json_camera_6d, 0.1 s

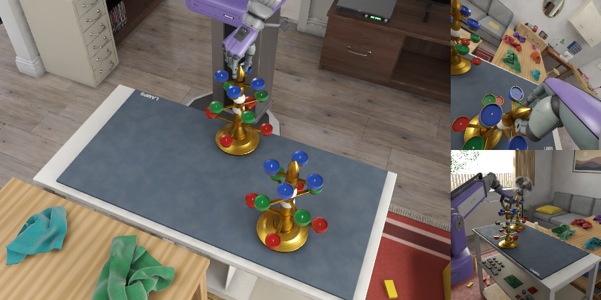R 42 -231 1323, 0 64 77, -74 52 -44, 10, tips 15 25 122, 15 69 123, 7 32 70, -8 29 66, -17 31 57. Base. Camera 1163, 0 -65 -76
{"arm": {"position": [0.042, -0.231, 1.323], "rotation": [0.675, 0.567, -0.472, -0.738, 0.516, -0.436], "gripper": 0.010, "thumb": [0.015, 0.025, 0.122], "index": [0.015, 0.069, 0.123], "middle": [0.007, 0.032, 0.070], "ring": [-0.008, 0.029, 0.066], "little": [-0.017, 0.031, 0.057]}, "base": [0.000, 0.000, 0.000]}

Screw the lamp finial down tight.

{"arm": {"position": [0.043, -0.232, 1.323], "rotation": [0.976, 0.167, -0.139, -0.217, 0.743, -0.634], "gripper": 0.011, "thumb": [0.014, 0.024, 0.121], "index": [0.015, 0.070, 0.123], "middle": [0.007, 0.032, 0.069], "ring": [-0.008, 0.029, 0.066], "little": [-0.016, 0.031, 0.057]}, "base": [0.000, 0.000, 0.000]}
